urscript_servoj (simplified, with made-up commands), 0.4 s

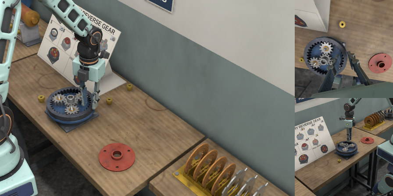R joints -35 24 -13 119 10 38 -19, 403 175 94, -1 2 -100, 56 -83 -2, 30. Torso joints 400. Base. Camera -28 -714 934, 48 61 -64, 82 -57 7
servoj([-0.6189, 0.4151, -0.2259, 2.0840, 0.1798, 0.6656, -0.3279])
rq_move(200)
set_torso([0.400])
set_base([0.000, 0.000, 0.0000])

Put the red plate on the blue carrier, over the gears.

servoj([-0.5430, 0.3005, -0.2749, 2.1404, 0.1435, 0.7228, -0.3764])
rq_move(150)
